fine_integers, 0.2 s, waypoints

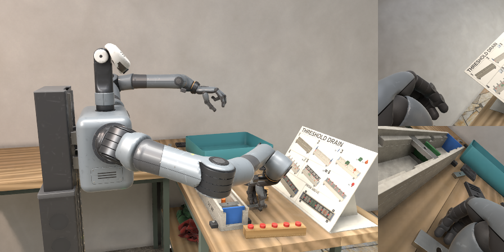R 591 -103 17, 0 2 -100, -4 100 2, 36, tips 17 21 123, 26 73 124, 6 73 124, -13 40 67. L 587 336 328, 44 -22 -87, -78 38 -49, 31, tips 17 -23 124, 26 -71 125, 6 -71 124, -13 -40 67. Base. Camera 56 -1111 565, 25 94 -21, 97 -25 0
59140,-10312,1661,-660,31398,260,3593,1678,2065,12338,2592,7306,12426,560,7311,12429,-1311,4033,6668,58719,33583,32795,-14887,23731,-6302,3128,1673,-2289,12396,2567,-7063,12493,560,-7070,12446,-1310,-4017,6671,0,0,0

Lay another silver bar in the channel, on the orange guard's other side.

59106,-10438,1446,-662,31402,269,2855,1678,2565,12338,2592,6906,12426,560,6911,12429,-1317,4032,6679,58730,33567,32792,-14886,23732,-6299,3131,1665,-2299,12396,2589,-7034,12497,560,-7014,12441,-1323,-3982,6649,1,0,3
